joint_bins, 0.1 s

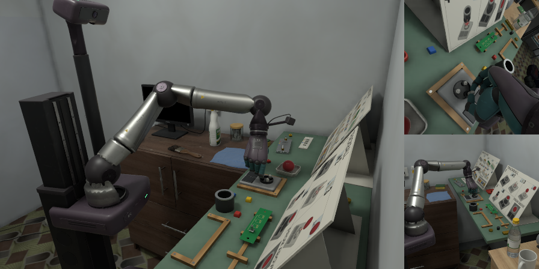R joints -55 52 -61 68 19 84 94, 581 155 39, 1 21 -98, -3 -98 -21, 0, tips 17 35 106, 19 55 108, 7 45 63, -10 42 56, -22 42 51. Torso joints 543. Base. Camera 630 -694 501, -27 90 -34, 96 27 -6

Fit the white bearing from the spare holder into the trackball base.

128 128 128 128 128 128 128 1 128 128 128 128 128 128 128 128 128 128 128 128 128 128 128 128 128 128 128
